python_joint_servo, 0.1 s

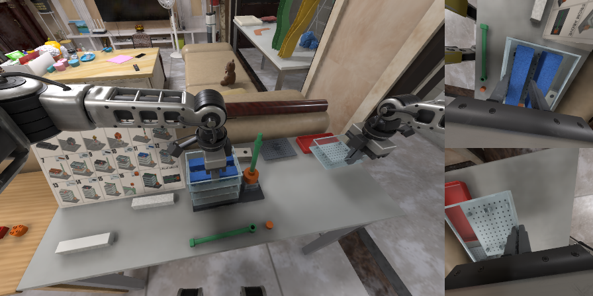R joints 87 65 -108 78 -87 69 -89, 459 -449 870, 0 0 -100, -98 -19 0, 3. L joints 85 18 -97 102 -96 83 4, 387 15 922, 0 0 -100, 99 16 0, 42. Torso joints 442. Base. Camera 119 -2 1314, 67 -2 -74, -3 -100 0
right.servo_j([1.511, 1.141, -1.886, 1.356, -1.516, 1.203, -1.555])
right.gripper.move(0.003)
left.servo_j([1.483, 0.321, -1.686, 1.777, -1.684, 1.449, 0.063])
left.gripper.move(0.042)
torso.move(0.442)
base.move(0.000, 0.000, 0.000)

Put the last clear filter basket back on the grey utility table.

right.servo_j([1.560, 1.086, -1.886, 1.370, -1.511, 1.248, -1.489])
right.gripper.move(0.000)
left.servo_j([1.499, 0.324, -1.672, 1.785, -1.665, 1.464, 0.060])
left.gripper.move(0.043)
